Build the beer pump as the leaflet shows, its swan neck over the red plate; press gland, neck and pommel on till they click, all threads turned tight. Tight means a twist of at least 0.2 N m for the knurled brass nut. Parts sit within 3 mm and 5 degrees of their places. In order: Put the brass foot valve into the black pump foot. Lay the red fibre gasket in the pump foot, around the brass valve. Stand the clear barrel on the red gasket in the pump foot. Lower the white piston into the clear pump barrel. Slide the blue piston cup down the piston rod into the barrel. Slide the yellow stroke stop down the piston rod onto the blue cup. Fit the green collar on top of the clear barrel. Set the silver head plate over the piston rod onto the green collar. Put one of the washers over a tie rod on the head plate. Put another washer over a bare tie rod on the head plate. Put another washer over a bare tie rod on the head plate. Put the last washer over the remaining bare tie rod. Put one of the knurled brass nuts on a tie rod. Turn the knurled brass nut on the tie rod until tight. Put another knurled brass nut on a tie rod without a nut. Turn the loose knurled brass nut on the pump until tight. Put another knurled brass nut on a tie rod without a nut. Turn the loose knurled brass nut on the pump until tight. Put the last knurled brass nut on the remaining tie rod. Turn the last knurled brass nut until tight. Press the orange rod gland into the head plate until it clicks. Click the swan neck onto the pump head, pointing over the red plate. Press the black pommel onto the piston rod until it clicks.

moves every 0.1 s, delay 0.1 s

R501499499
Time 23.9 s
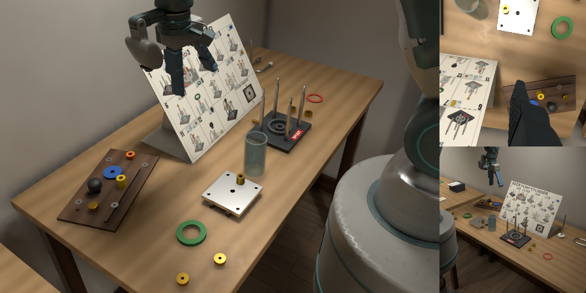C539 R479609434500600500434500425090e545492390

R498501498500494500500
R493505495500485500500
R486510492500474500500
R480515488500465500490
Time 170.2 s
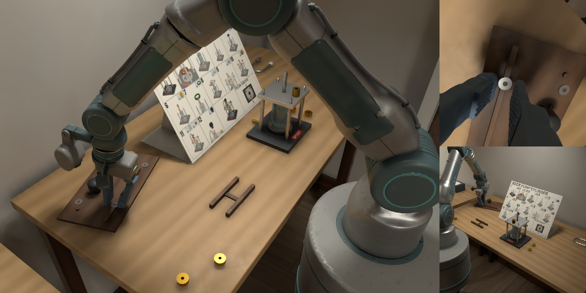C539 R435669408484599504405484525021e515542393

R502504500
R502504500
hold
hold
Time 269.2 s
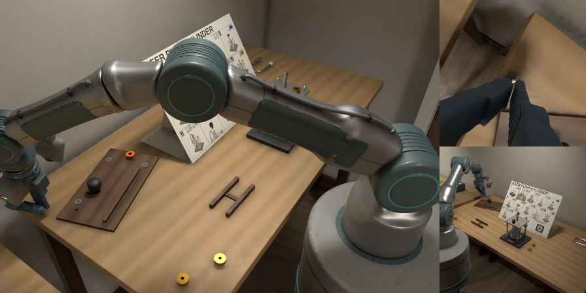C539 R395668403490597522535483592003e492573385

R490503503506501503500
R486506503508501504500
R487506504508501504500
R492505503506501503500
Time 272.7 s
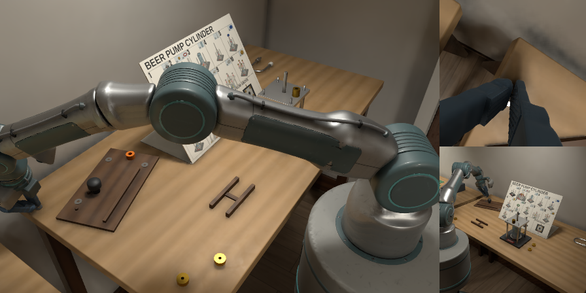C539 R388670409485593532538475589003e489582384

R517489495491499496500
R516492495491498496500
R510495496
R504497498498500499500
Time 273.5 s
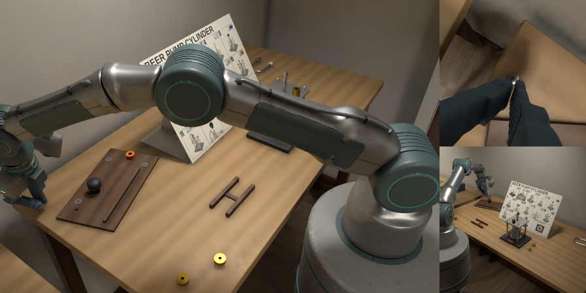C539 R393667407489597521535483592003e491577387

R491503504507506503500
R487505504509507504500
R487505504508507504500
R492506503505505503500
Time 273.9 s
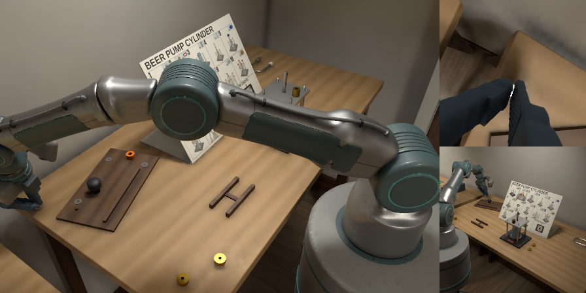C539 R388670409488594532544476586003e488585384

R498506502503502501500
hold
hold
R501499500
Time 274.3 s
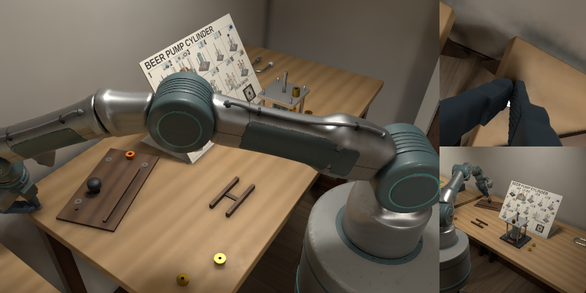C539 R387672409488593535546474585003e487587383

hold
hold
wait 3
R503499500
hold
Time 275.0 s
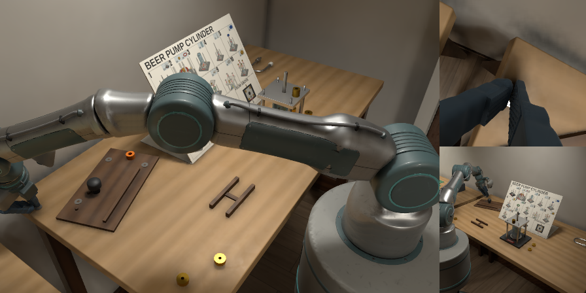C539 R386672409488593535546474585003e487587383

R502499500
hold
hold
hold
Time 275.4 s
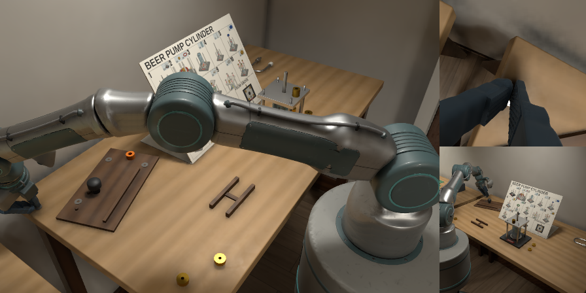C539 R387672409488593535546474585003e487587383

R502499500
hold
R502500500
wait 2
R502500501
R501500502
R501500504
R501500505
R502500505
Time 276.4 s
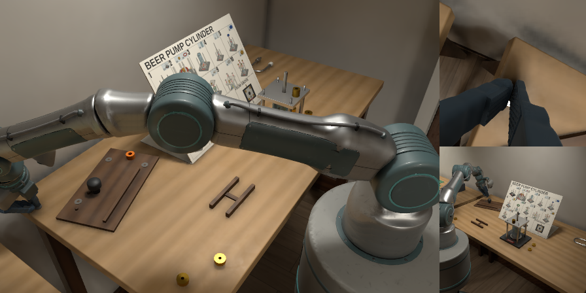C539 R386672410488593535546474585003e487588384

R502500505
R502500505
R502500505
R502500505
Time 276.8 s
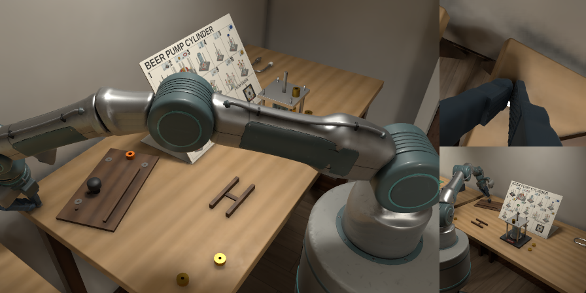C539 R386672412488593535546474585003e487588385

R502500505
R502500505
R502501505
R502501505
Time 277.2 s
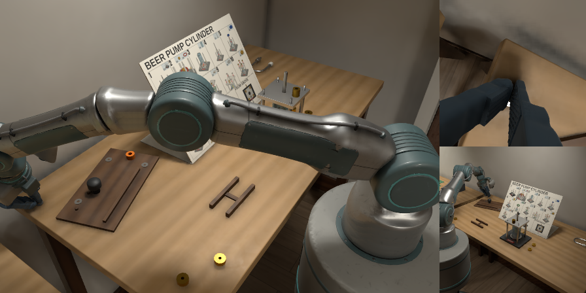C539 R386672413488593535546474585003e487588385

hold
hold
hold
R502496500
R503493500
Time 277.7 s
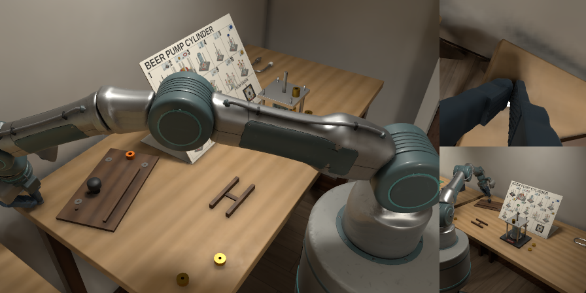C539 R386672414488593535546474585003e487588386

R507490498496500499500
R513489495493499498500
R516489494491499498500
R515491493491499497500
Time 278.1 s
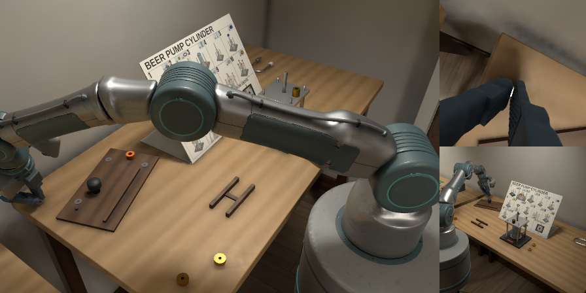C539 R390668412490596527545480587003e489582387

R510495496
hold
R502499499
hold
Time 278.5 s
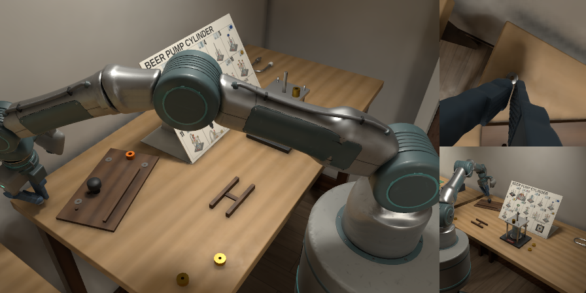C539 R392668411492597523544483588003e490580388

R501498500500499501500
R497500502502495502500
R492502503505491503500
R488505503508489504500
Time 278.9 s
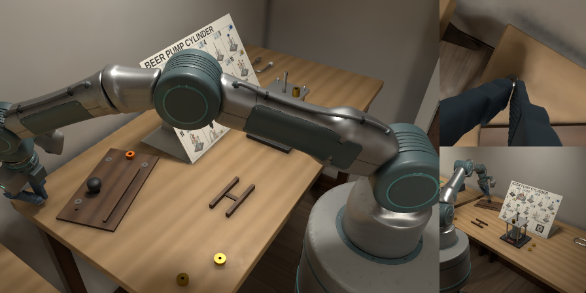C539 R390668412488596525538481591003e490580388

R487505503509488504500
R492506502506491503500
R497506501
R501503501501499501500
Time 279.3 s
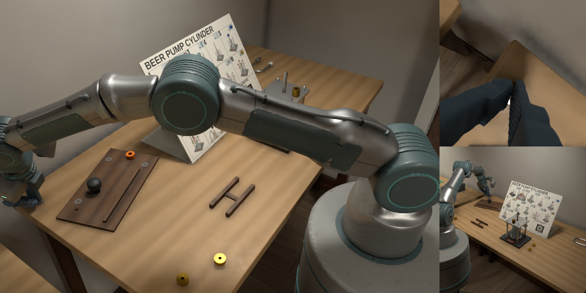C539 R386672413481593531528475593003e489581386

R501499500
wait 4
R502499500
hold
R502500500
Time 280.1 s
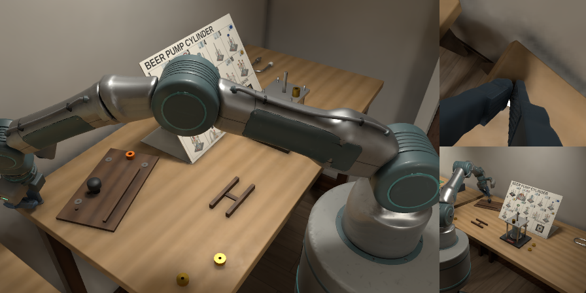C539 R386672413480593532528474593003e489581386

hold
R501501500
hold
R502500501
R502500502
R503500504
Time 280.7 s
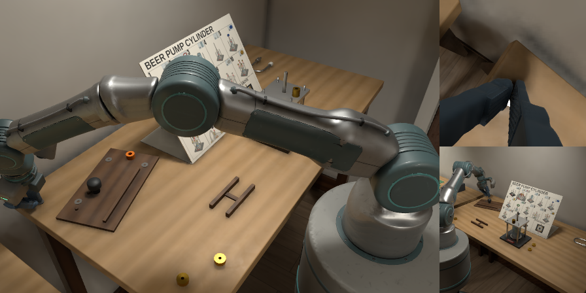C539 R386672413481593532528474593003e489581386

R503500505
R503501505
R503500504
R504500504
